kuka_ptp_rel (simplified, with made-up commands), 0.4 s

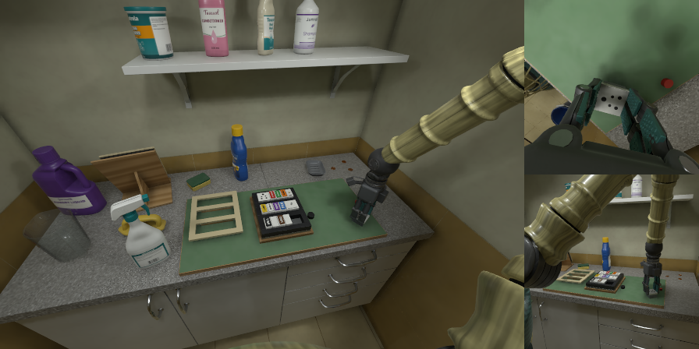R joints 153 37 -17 119 -47 -31 -21, 551 -523 61, -1 2 -100, 50 -87 -2, 44. Torso joints 667. Base. Head -15 38. Camera 133 -24 659, 76 -21 -61, -27 -96 0

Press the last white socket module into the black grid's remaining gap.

PTP_REL {A1 2.87, A2 -0.38, A3 -0.48, A4 0.46, A5 0.99, A6 -2.07, A7 -0.81}
GRIP(33.9)
